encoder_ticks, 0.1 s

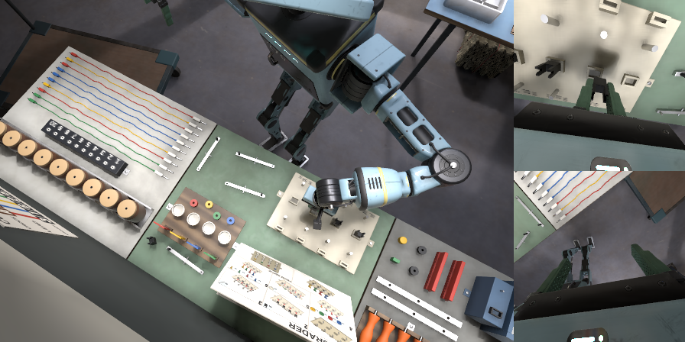R joints 144 67 -84 115 -62 115 -125, 361 -337 381, 0 0 -100, 0 -100 0, 110. L joints 118 89 -110 125 82 -78 56, 345 427 79, 0 0 -100, 33 -94 0, 24. Torso joints 443. Base. Camera 627 446 1107, -20 -23 -95, -76 66 0
3690,2809,1089,3356,1346,3358,628,110,3391,3061,800,3473,2979,1157,2689,24,443,0,0,2048

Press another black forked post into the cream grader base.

3690,2809,1089,3356,1346,3358,628,110,3374,3069,792,3460,2964,1177,2672,0,443,0,0,2048
